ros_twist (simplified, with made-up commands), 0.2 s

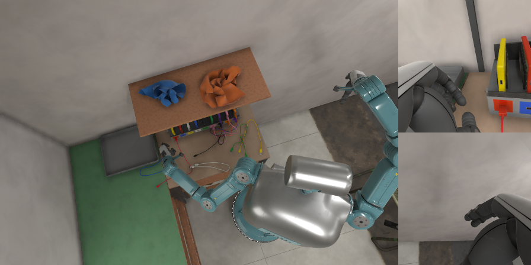R 472 -23 654, 0 0 -100, 100 0 0, 96, tips 15 -12 123, 21 106 124, 4 106 125. L 86 712 112, 50 -3 -86, -26 -96 -12, 5, tips 18 -32 106, 18 -62 107, 6 -43 74. Base. Camera -202 248 1653, 27 21 -94, 39 -92 -9

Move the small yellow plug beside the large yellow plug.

right_twist: {linear: {x: 0.000, y: 0.000, z: 0.000}, angular: {x: 0.00, y: 0.00, z: 0.00}}
right_gripper: {position: 0.096}
right_thumb: {thumb_x: 0.000, thumb_y: 0.000, thumb_z: 0.000}
right_index: {index_x: 0.000, index_y: 0.000, index_z: 0.000}
right_middle: {middle_x: 0.000, middle_y: 0.000, middle_z: 0.000}
left_twist: {linear: {x: 0.116, y: -0.196, z: 0.002}, angular: {x: -0.02, y: 0.03, z: -1.24}}
left_gripper: {position: 0.002}
left_thumb: {thumb_x: 0.000, thumb_y: -0.010, thumb_z: -0.004}
left_index: {index_x: 0.003, index_y: 0.003, index_z: 0.001}
left_middle: {middle_x: 0.002, middle_y: 0.001, middle_z: -0.005}
cmd_vel: {linear: {x: 0.000, y: 0.000}, angular: {z: 0.00}}
